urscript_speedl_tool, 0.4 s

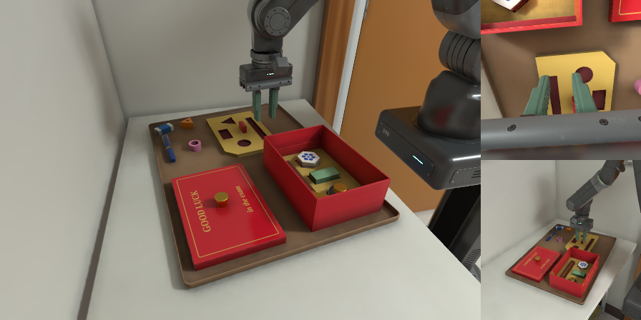R 52 326 652, 0 100 -1, -94 0 -34, 28. Base. Camera 433, -1 58 82, 100 2 0

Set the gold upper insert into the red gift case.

speedl(in_tool([-0.195, 0.047, 0.067, 0.00, 0.00, 0.00]), a=5)
rq_move(191)
set_base([0.000, 0.000, 0.000])
